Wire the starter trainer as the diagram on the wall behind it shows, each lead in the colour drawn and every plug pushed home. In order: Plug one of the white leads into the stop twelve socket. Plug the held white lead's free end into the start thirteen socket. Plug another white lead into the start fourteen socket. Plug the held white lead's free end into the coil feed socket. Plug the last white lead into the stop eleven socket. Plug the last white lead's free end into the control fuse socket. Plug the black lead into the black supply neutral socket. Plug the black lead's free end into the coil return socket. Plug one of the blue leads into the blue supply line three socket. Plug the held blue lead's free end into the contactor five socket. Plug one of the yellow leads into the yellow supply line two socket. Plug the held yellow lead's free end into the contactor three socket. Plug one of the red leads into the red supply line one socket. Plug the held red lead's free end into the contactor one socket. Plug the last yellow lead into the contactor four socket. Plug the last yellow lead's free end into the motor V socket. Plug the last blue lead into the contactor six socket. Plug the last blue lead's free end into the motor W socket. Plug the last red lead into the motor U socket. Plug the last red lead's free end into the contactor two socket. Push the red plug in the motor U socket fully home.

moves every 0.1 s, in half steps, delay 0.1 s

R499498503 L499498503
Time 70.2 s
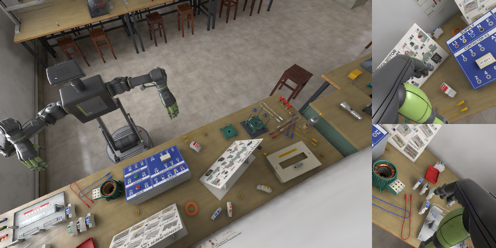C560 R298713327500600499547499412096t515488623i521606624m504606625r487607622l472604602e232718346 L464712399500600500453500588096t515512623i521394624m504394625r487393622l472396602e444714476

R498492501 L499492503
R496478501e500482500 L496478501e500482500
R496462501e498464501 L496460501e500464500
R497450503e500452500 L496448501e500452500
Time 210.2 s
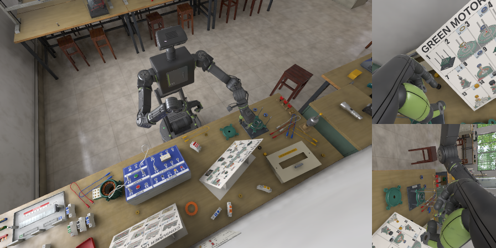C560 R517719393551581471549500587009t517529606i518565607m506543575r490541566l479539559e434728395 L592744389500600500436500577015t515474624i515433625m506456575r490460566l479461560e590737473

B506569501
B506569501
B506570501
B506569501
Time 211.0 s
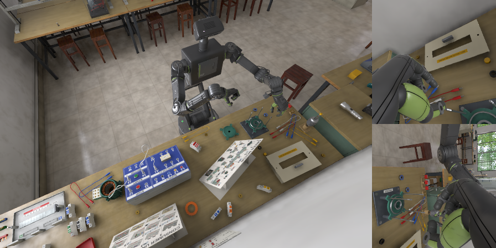C560 R574718414552581471548500588009t517529606i518565607m506543575r490541566l479539559e491728415 L649744410500600500436500577015t515474624i515433625m506456575r490460566l479461560e646737494

B506563500
B506560500
B505558501
B504556501
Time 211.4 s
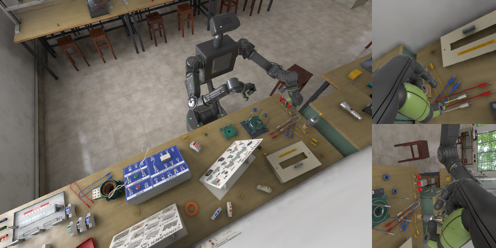C560 R599719423551581471548500588009t517529606i518565607m506543575r490541566l479539559e516728424 L674744419500600500436500576015t515474624i515433625m506456575r490460566l479461560e671737503

B504553501
B504549501
B504546501
B504543500
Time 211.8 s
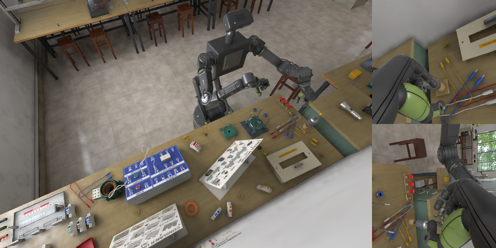C560 R621718432552581472548500588009t517529606i518565607m506543575r490541566l479539559e536728432 L696744427500600500435500576015t515474624i515433625m506456575r490460566l479461560e691737511

B504539500
B503536500
B503532501
B503528501
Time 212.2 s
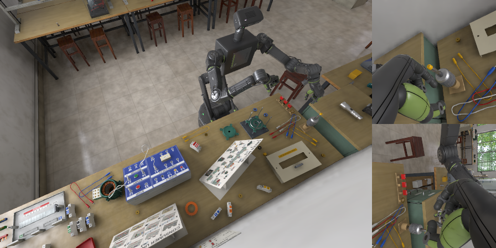C560 R636719437552581472548500588009t517529606i518565607m506543575r490541566l479539559e551728437 L711744433500600500435500576015t515474624i515433625m506456575r490460566l479461560e706737517

B502523500
B501519500
B501514500
B501510500
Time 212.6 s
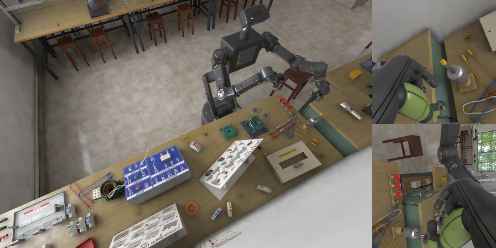C560 R645719441552581472548500588009t517529606i518565607m506543575r490541566l479539559e559728440 L720744437500600500435500576015t515474624i515433625m506456575r490460566l479461560e714737520

B501506500
hold
hold
hold
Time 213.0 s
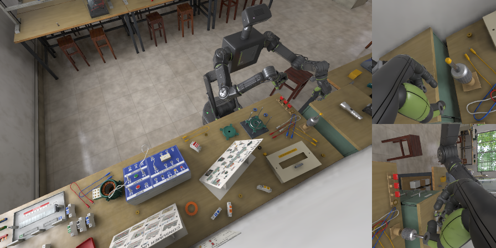C560 R647719441552581472548500588009t517529606i518565607m506543575r490541566l479539559e561728441 L722744437500600500435500576015t515474624i515433625m506456575r490460566l479461560e716737520

hold
hold
hold
L487540501t500495500i500504500
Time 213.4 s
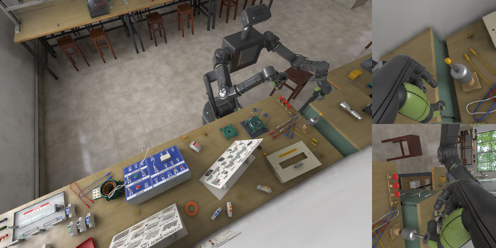C560 R647719441552581472548500588009t517529606i518565607m506543575r490541566l479539559e561728441 L722744437500600500435500576015t515474624i515433625m506456575r490460566l479461560e716737520

L475584497497500499500
L472604494i500504500
L476602494497500499500t500499500i500501500
L479602495497502499500t501495499i501505499m500500498r500500498l500500499
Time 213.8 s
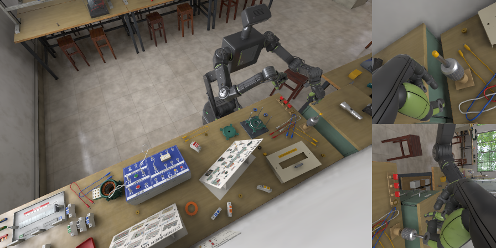C560 R647719441552581472548500588009t517529606i518565607m506543575r490541566l479539559e561728441 L718761436500600499435501576008t515470624i515436625m506456575r490460566l479461560e713748524

L483604494t500499500i500501500m500500499r500500499l501500500
L486604492497500497500t500495499i500505499m500500498r500500499l500500499
L491602493t500501500i500499500m500500501r500500501l500500501e483536517
L495602493497500497500t500496499i500504499m500500499r500500499l500500499
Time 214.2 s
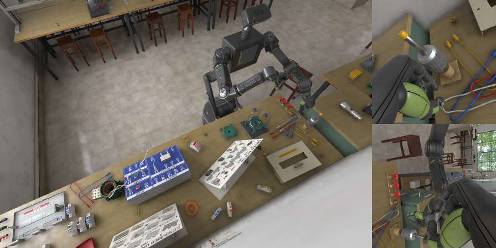C560 R647719441552581472548500588009t517529606i518565607m506543575r490541566l479539559e561728441 L716781434502600497435503576005t515467624i516439625m506456573r490460565l479461559e710756528

L500594494t500501500i500499500m500500501r500500501l501500500
L499560496t500496499i500504499m500500499r500500499l500500499
L499518498t501495499i501505499m500500497r500500497l501500497
Lr500500497
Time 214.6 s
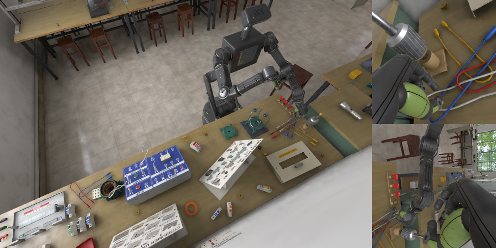C560 R647719441552581472548500588009t517529606i518565607m506543575r490541566l479539559e561728441 L715800432503600496435505576000t515464623i516442624m506456573r490460565l479461559e706762530

Lm500500497r500500497
L499498503t499507502i499493502m500501503r500500502l500500502
Lr500499503l500500502
L502500499t499509502i498491502
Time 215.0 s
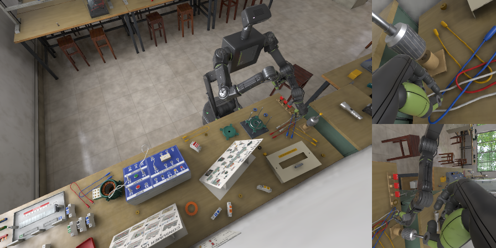C560 R647719441552581472548500588009t517529606i518565607m506543575r490541566l479539559e561728441 L715800432503600496435505576000t516464623i516442624m506457572r490460563l479461557e706762530

L505502496m500499502r500500502l500500502
L506504493
L506506493
L506506493
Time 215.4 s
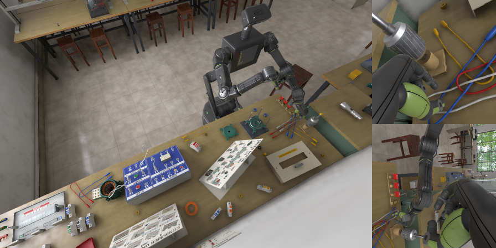C560 R647719441552581472548500588009t517529606i518565607m506543575r490541566l479539559e561728441 L717801431503600496435505576009t515470625i515436626m506456575r490460566l479461560e706762529

L508506493
L506510493
L501516497
L499520503
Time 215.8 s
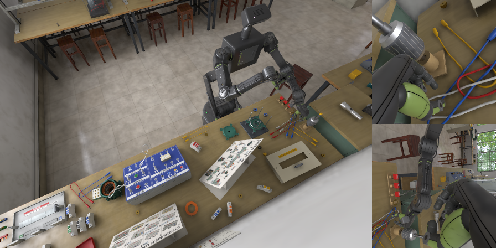C560 R647719441552581472548500588009t517529606i518565607m506543575r490541566l479539559e561728441 L718804430503600496435505576010t515471625i515436626m506456575r490460566l479461560e705762528

L499522503
L499516503
hold
L499506503
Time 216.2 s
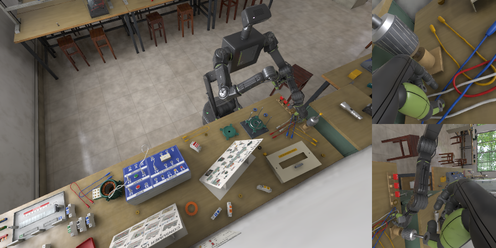C560 R647718441552581472548500588009t517529606i518565607m506543575r490541566l479539559e561728441 L718807430503600496436505576010t514470625i515436626m506456575r490460566l479461560e704763528

Lt501501500
hold
L501504502
L499502503
L499500503t501495500i501506500
hold
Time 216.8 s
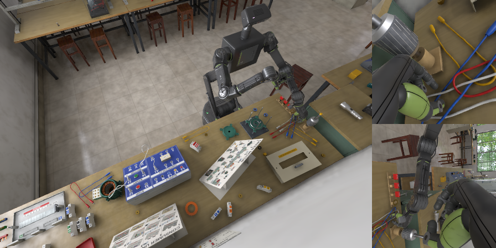C560 R647719441552581472548500588009t517529606i518565607m506543575r490541566l479539559e561728441 L718807430503600496436505576009t514471624i515437626m506456575r490460566l479461560e704763528

Lt501495500i501507500
Lt501495500i501507500
Lt500495500i500506500
Lt500495500i501507499
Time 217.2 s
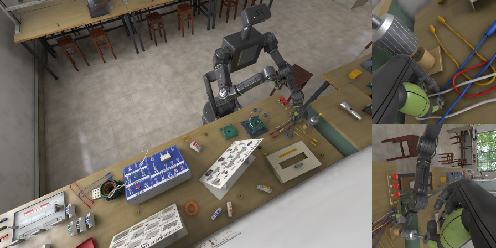C560 R647719441552581472548500588009t517529606i518565607m506543575r490541566l479539559e561728441 L718807430503600496436505576000t515465625i516445626m506456575r490460566l479461560e704763528

Lt500495500i501507498
Lt500495500i501507498
Lt500494500
Lt500492499
